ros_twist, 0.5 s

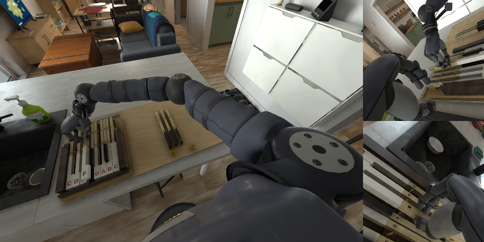R 580 139 1008, 1 3 -100, 19 98 3, 7, tips 14 36 124, 23 58 125, 6 57 125, -10 43 55, -22 42 50. L 520 381 1132, 16 -41 -90, -32 84 -44, 27, tips 15 -26 124, 24 -68 125, 6 -68 125, -10 -40 66, -21 -39 60. Base. Camera 113 -42 1497, 51 -34 -79, -55 -83 0

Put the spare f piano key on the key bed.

right_twist: {linear: {x: 0.000, y: 0.000, z: -0.004}, angular: {x: 0.00, y: 0.00, z: 0.00}}
right_gripper: {position: 0.000}
right_thumb: {thumb_x: 0.000, thumb_y: 0.000, thumb_z: 0.000}
right_index: {index_x: 0.000, index_y: 0.000, index_z: 0.000}
right_middle: {middle_x: 0.000, middle_y: 0.000, middle_z: 0.000}
right_ring: {ring_x: 0.000, ring_y: 0.000, ring_z: 0.000}
right_little: {little_x: 0.000, little_y: 0.000, little_z: 0.000}
left_twist: {linear: {x: 0.000, y: 0.000, z: 0.000}, angular: {x: 0.00, y: 0.00, z: 0.00}}
left_gripper: {position: 0.027}
left_thumb: {thumb_x: 0.000, thumb_y: 0.000, thumb_z: 0.000}
left_index: {index_x: 0.000, index_y: 0.000, index_z: 0.000}
left_middle: {middle_x: 0.000, middle_y: 0.000, middle_z: 0.000}
left_ring: {ring_x: 0.000, ring_y: 0.000, ring_z: 0.000}
left_little: {little_x: 0.000, little_y: 0.000, little_z: 0.000}
cmd_vel: {linear: {x: 0.000, y: 0.000}, angular: {z: 0.000}}
